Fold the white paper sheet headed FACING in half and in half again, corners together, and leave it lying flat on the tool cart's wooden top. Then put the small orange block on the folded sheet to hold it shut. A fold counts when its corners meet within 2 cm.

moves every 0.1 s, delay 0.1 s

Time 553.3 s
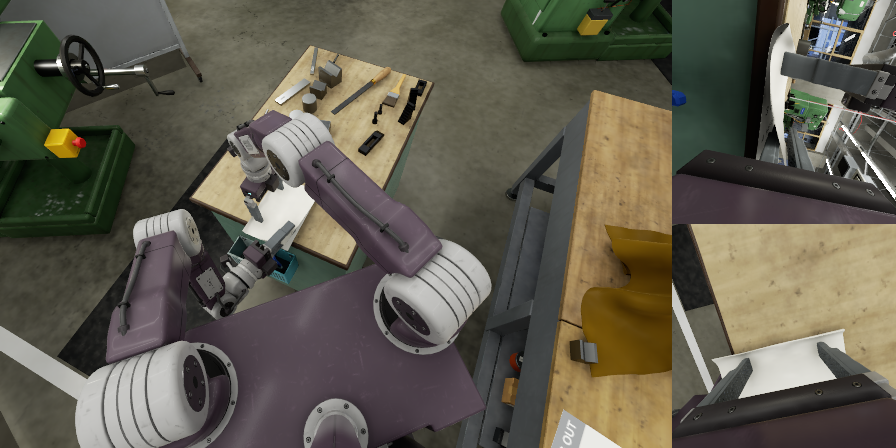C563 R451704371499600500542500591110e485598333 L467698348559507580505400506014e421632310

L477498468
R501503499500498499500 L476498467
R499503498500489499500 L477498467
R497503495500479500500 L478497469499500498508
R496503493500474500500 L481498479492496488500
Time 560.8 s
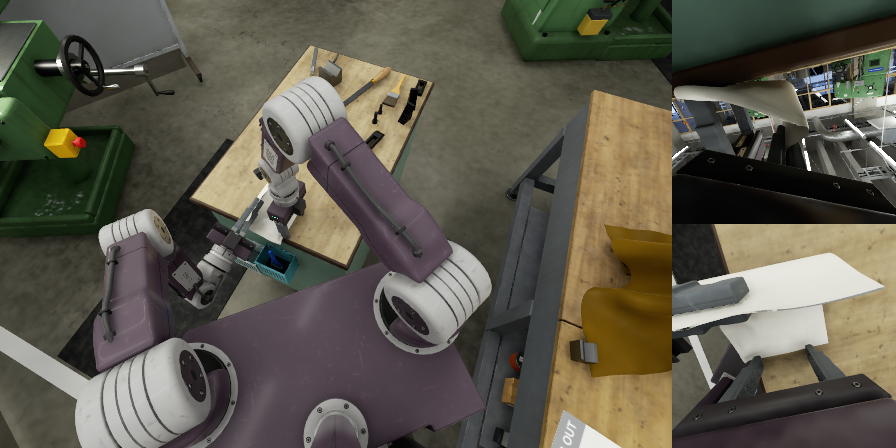C563 R469704353500600500543500590072e489580330 L451682360549486586422448536002e414628308

L514507493511501524500
L513509494511501524500
L512510494511500525500
L511512494510501526500
L509514495508502526500
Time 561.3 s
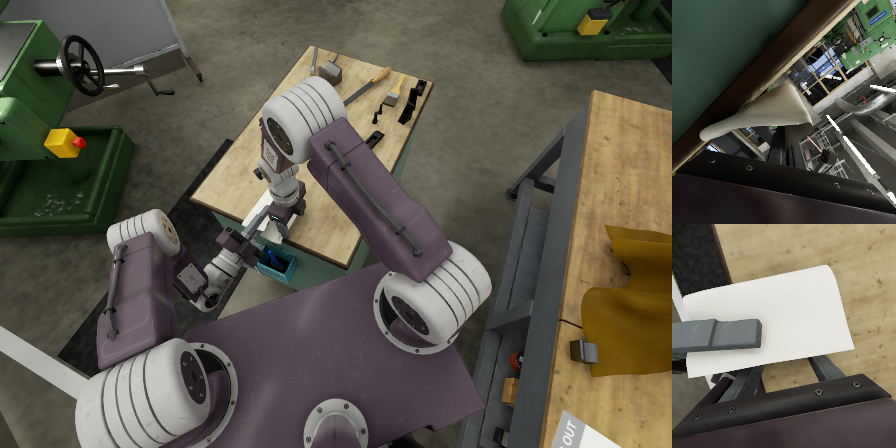C563 R469704353500600500543500590072e489580330 L457687357555493583455414523002e415629309

L507517496506503527500
L506518497505503528500
L504520498503502526500
L503521498502501522500
L502519499501500516500
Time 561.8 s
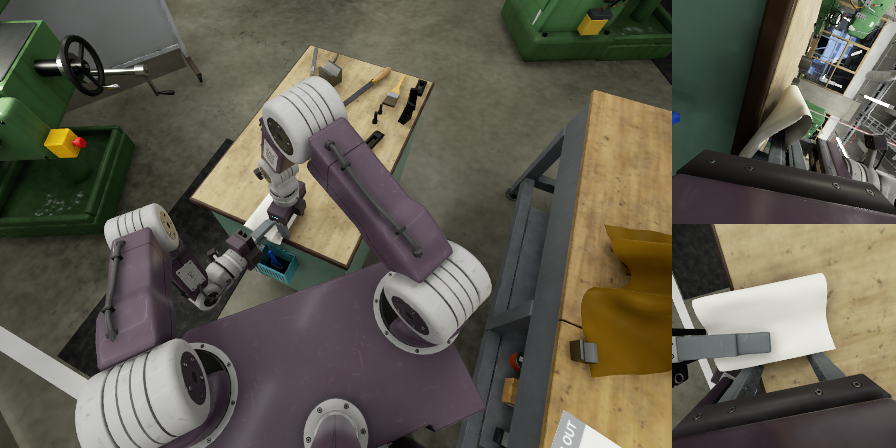C563 R469704353500600500543500590072e489580330 L460698356557513581501401516002e416626310

L502514499500500511500
L501507499500500506500
L501503499
hold
hold
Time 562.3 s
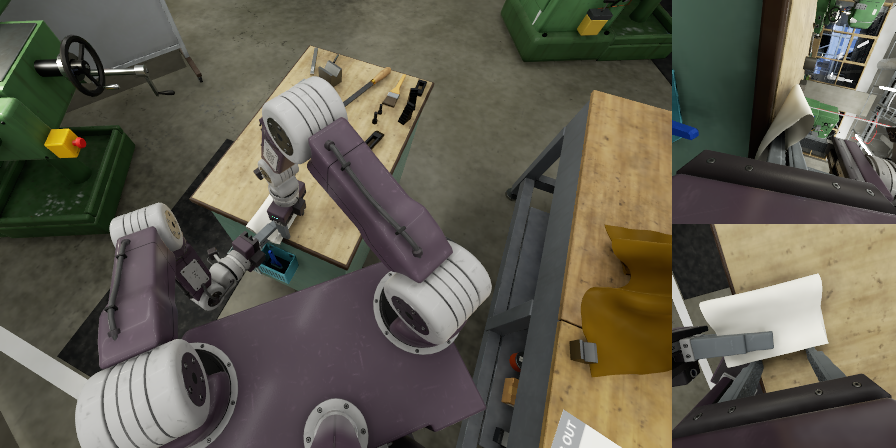C563 R469704354499600500543500590072e489580331 L460701356556517581510402514002e417627311

R501492500 L501503499498500501500
R500480501500501499507
R495464506
R488457511500500500500
R473468516
R461486520
